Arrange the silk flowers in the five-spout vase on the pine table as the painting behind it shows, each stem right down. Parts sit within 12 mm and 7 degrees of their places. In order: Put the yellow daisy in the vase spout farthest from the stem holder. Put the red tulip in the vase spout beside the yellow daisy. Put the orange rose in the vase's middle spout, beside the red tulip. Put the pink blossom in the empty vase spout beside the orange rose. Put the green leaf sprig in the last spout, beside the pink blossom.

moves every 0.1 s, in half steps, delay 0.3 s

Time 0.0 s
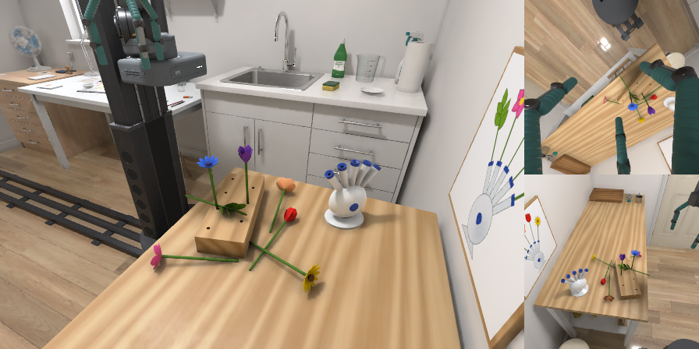C531 R432524409500600501542499591128e413438463

hold
B505500500
B518500500
B534500500
B546501499
B551501499
B549500500
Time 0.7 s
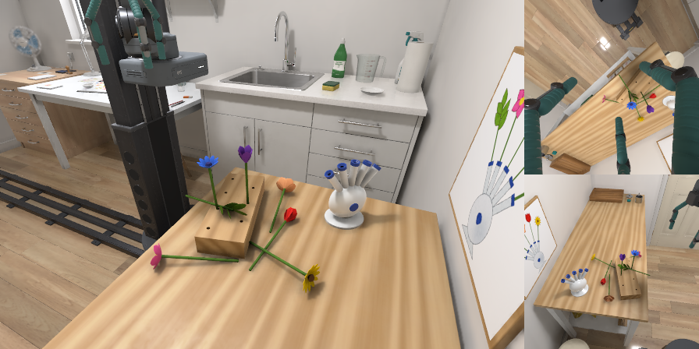C531 R437524406501600500542499591128e419438460

B539500500
B524500500
hold
hold
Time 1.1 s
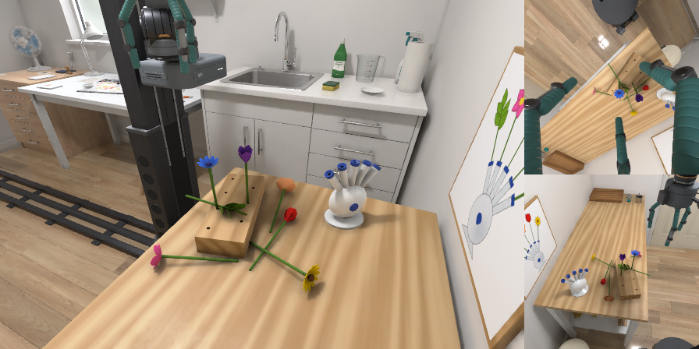C531 R456525398500600501542499591128e435438453

hold
hold
hold
hold
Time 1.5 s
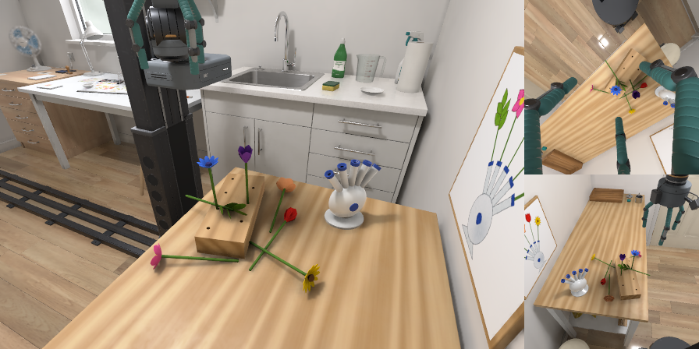C531 R458524397500600501542499591128e440438451

hold
hold
hold
hold
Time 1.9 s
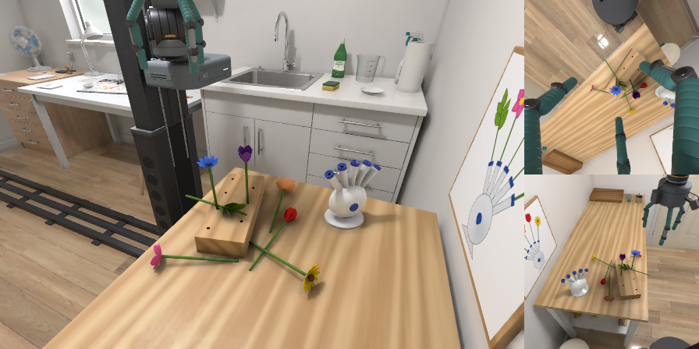C531 R458524397500600501542499591128e440438451

R507514481498508499460
R511532462496518499460
R520550443494528498460
R526560431492534499460
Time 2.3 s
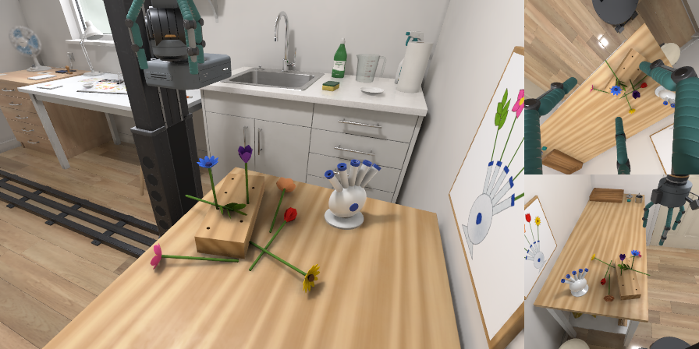C531 R459525395500600500544500590127e441439450

R533564429492536499460
R535564430491538497460
R538564433491538497460
R542564436491538497460
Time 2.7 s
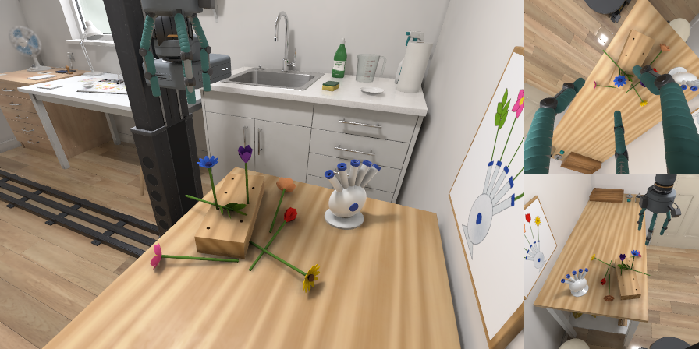C531 R464538382500600496564503577095e447443437

R546564442489536494460
R549564445489536494462
R551564450489538494500
R555566452489538494500
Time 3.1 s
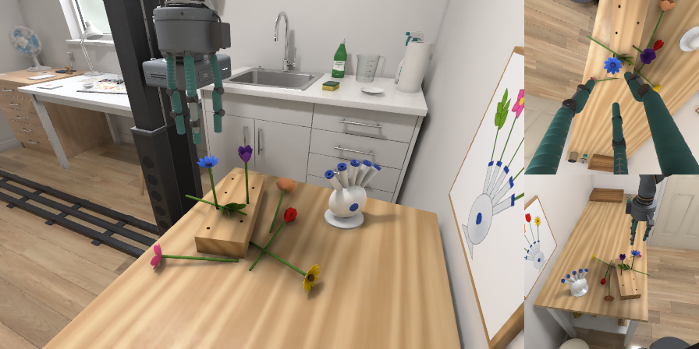C531 R473552368500600491582505556059e456452425

R560566455490538492500
R563564459490536492500
R566564464490536492500
R569564467491538490500
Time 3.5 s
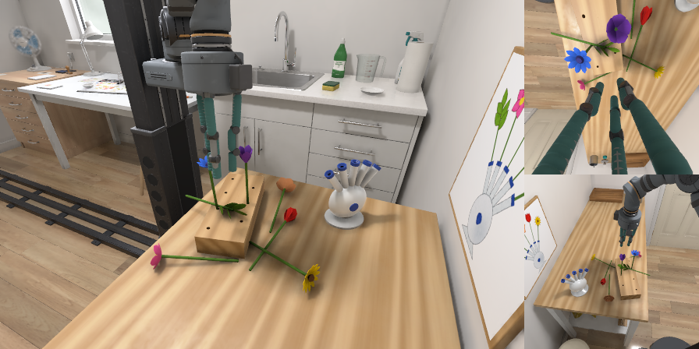C531 R483564359500599486594504534030e463459418

R572566470489538490500
R575566473489536490500
R576566478491534490500
R572564481491534490500
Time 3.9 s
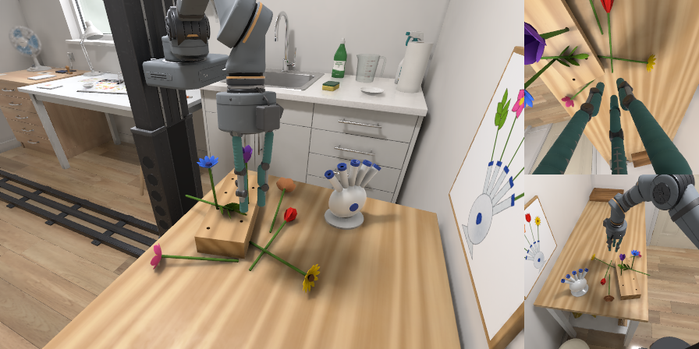C531 R498580351501598479600499503030e477476411

R556554486493526491500
R537540490496516494500
R518524491497506497500
R508512494
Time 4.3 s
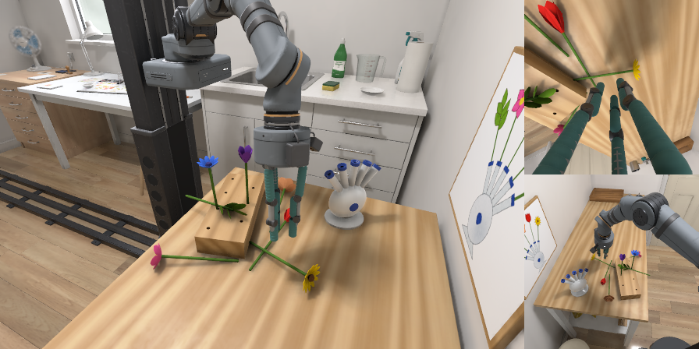C531 R513594347502597474598493480030e488491411

R501504496
hold
hold
hold
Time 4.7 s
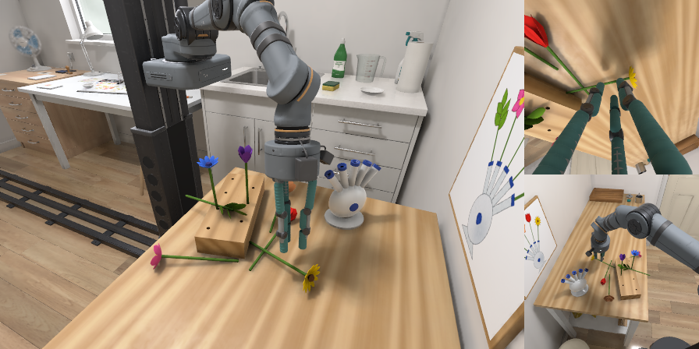C531 R515597346502596473597492478030e489496410

R499514497
R498530495
R497542490
R500542489
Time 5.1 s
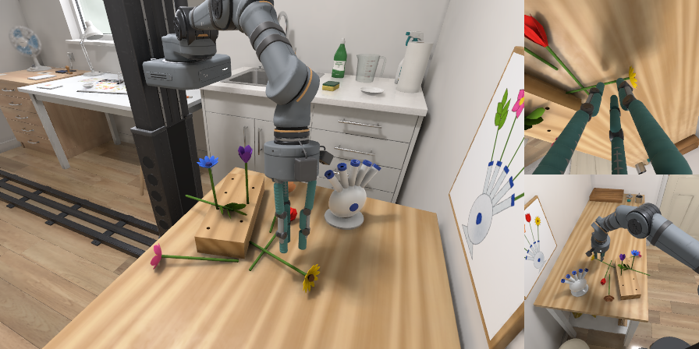C531 R515598346502596473597491478030e489496410

R501538490
R501532492
R500522494
R501512496
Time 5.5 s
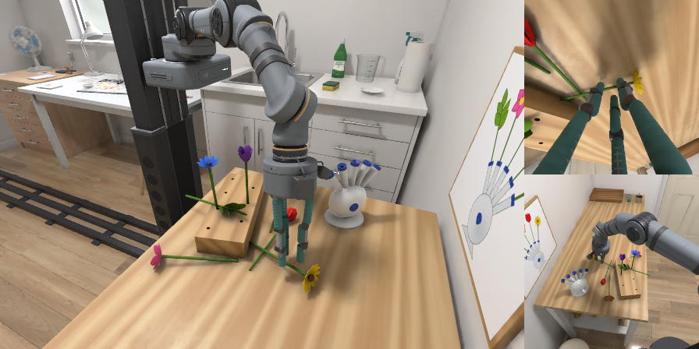C531 R515606344502596473597492478030e489503409

hold
hold
hold
hold
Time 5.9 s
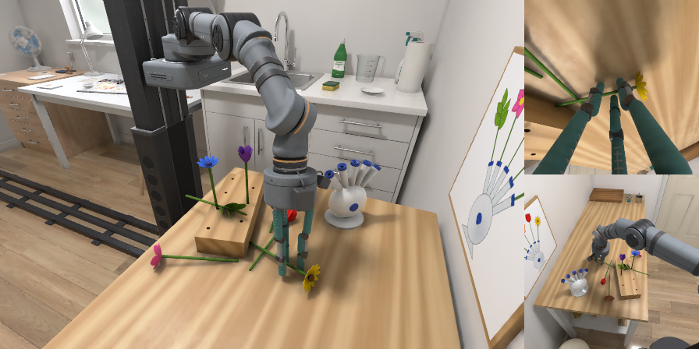C531 R515610343502596473597492478030e489510409

R500500500500500500480
hold
hold
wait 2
R500500500500500500497
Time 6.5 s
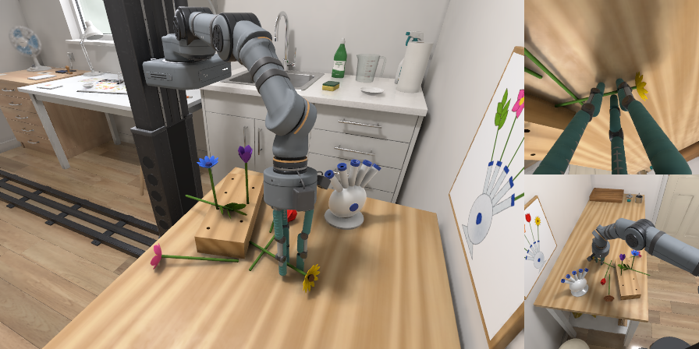C531 R515610343502596473597492478021e489510409

hold
R500500500500500500497
hold
hold
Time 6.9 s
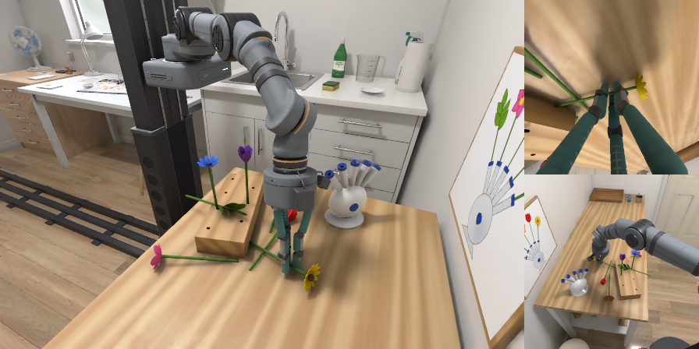C531 R515610343502596473597492478011e489510409

R510476501
R521450507501498498500
R536424517500494494500
R544408526501488490496
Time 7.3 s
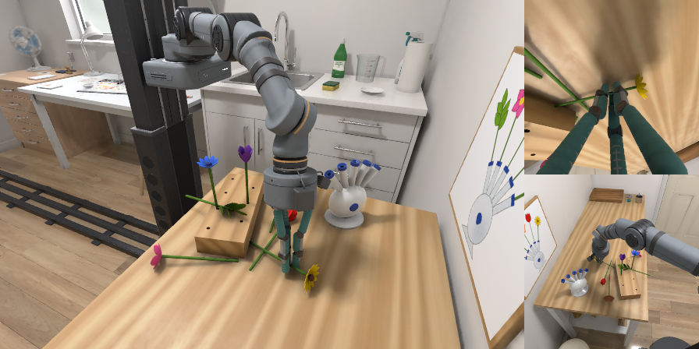C531 R515610343502596473597492478010e489510409

R548400532502484488508
R547402534502482488500
R551404537501480485500
R554406540502478484500
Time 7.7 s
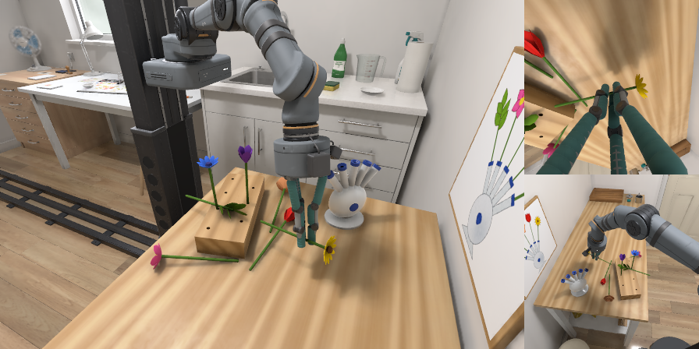C531 R525590348511596473598485486010e490491412

R557410543500478481500
R562414545501476479500e477446524
R568418547499474478500e476456521
R571424551498472476500e479462522
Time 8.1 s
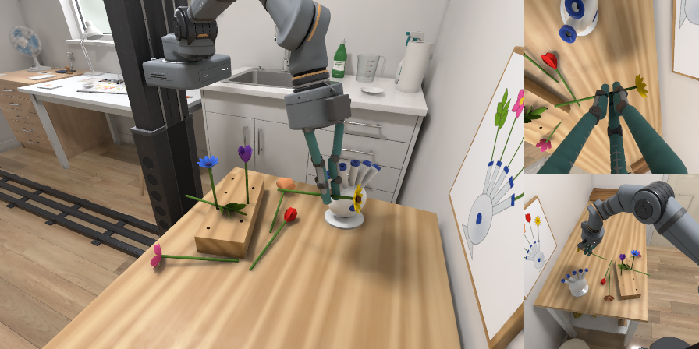C531 R536570356526593475596474501010e488474419

R574432554497470473500
R579440558495470473500
R579452558493472472500
R577466557491472471500
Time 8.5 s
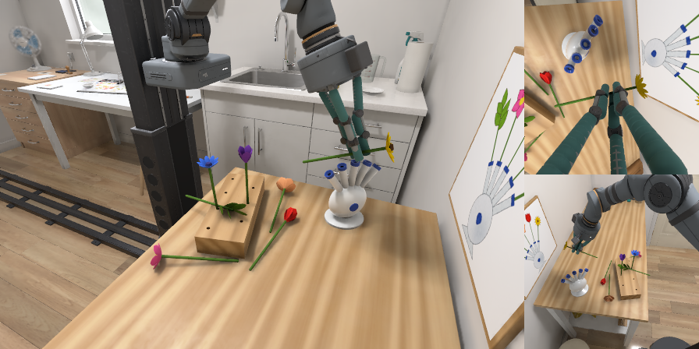C531 R551553367545587480589458520010e484465424

R578476555491472471500
R575486552491474471500
R571496551488476473500
R566504549488478473500
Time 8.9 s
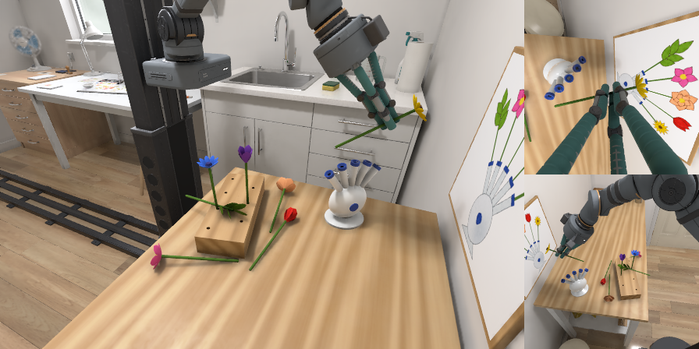C531 R567545379564575485573445540010e483464427

R564512548488480473500
R561518545488480474500
R550524539489484477500
R538528530492488480500
